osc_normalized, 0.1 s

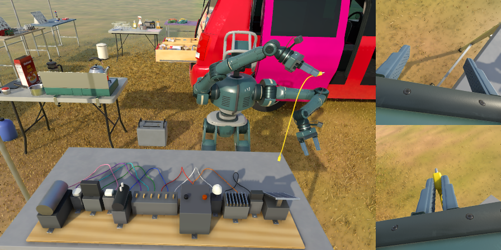R 518 222 599, 46 81 -36, 87 -50 -1, 12. L 428 395 127, 55 31 -77, 49 -87 0, 90. Base. Camera 1442 -300 894, -85 0 -52, -1 100 2

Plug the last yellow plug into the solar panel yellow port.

[0.000, 0.000, 0.000, 0.000, 0.000, 0.000, 1.00, 0.000, 0.000, 0.000, 0.000, 0.000, 0.000, -0.64, -0.001, -0.004, 0.002]
